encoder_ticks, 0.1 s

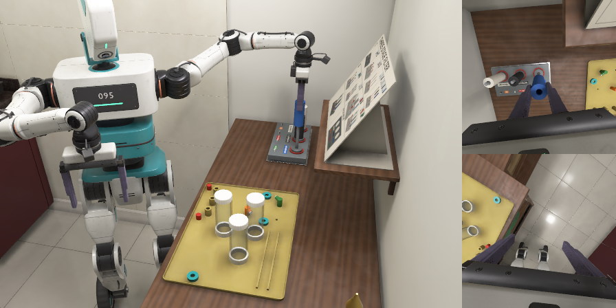R joints 95 7 -74 69 -91 107 -117, 508 -15 252, 0 0 -100, 0 -100 0, 128. L joints 72 135 -72 81 102 -98 19, 22 718 246, 0 0 -100, 94 -33 0, 38. Torso joints 387. Base. Camera 1506 192 985, -84 14 -53, 17 99 -1
3129,2130,1202,2837,1012,3265,713,128,2870,3589,1234,2965,3205,939,2259,38,387,0,0,2048

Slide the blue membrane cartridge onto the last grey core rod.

3129,2130,1202,2837,1012,3265,713,128,2891,3590,1195,2979,3196,966,2263,25,387,0,0,2048
